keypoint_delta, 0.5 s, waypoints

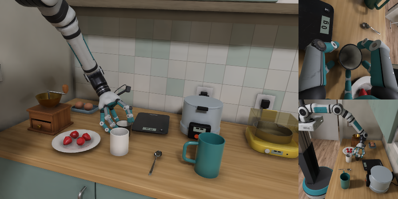R -92 367 787, 55 74 -38, -73 20 -65, 84, tips 0 -51 147, 48 -16 146, 30 40 146, -30 40 146, -48 -16 146. Camera 1324, 2 30 95, 100 -6 0

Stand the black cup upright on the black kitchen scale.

R503504498494501496507498506t500514500i500500500m496494502r500500500l500500500
